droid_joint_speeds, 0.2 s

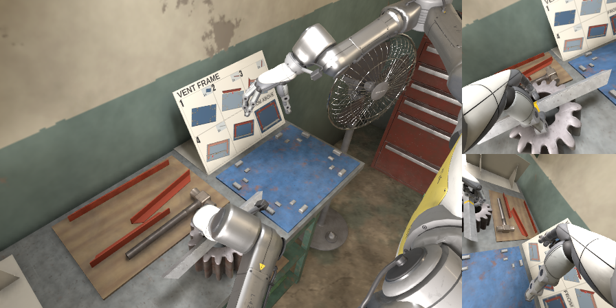R joints 85 75 -86 131 64 -47 49, 586 -172 253, 0 0 -100, 80 60 0, 104, tips 9 -10 133, 25 112 135, 6 113 135, -11 113 131. L joints 22 51 -45 139 24 -78 71, 504 162 97, -2 -24 -97, -100 9 0, 18, tips 16 -27 123, 17 -74 124, 7 -49 68, -11 -46 61. Torso joints 781. Base. Camera 177 543 834, 44 -58 -68, -79 -61 0

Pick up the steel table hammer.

[0.00, 0.00, 0.00, 0.00, 0.00, 0.00, 0.00, 0.00, 0.000, 0.000, 0.000, 0.000, 0.000, 0.000, 0.000, 0.000, 0.000, 0.000, 0.000, 0.000, 0.01, 0.01, 0.01, 0.02, 0.02, -0.02, 0.01, 0.73, -0.002, 0.025, -0.005, -0.002, -0.026, -0.005, 0.000, 0.009, 0.030, 0.000, 0.003, 0.025, 0.000, 0.000, 0.000, 0.00]
